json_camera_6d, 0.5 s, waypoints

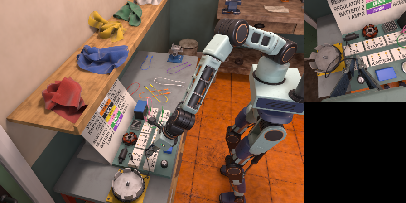R -15 224 999, -45 58 68, 26 -65 72, 8. Base. Camera 1721, -3 -75 -66
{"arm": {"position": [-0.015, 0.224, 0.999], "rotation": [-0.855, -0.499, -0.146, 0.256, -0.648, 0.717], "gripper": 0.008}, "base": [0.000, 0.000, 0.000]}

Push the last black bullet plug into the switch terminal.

{"arm": {"position": [-0.014, 0.226, 1.000], "rotation": [-0.855, -0.498, -0.145, 0.256, -0.648, 0.717], "gripper": 0.000}, "base": [0.000, 0.000, 0.000]}
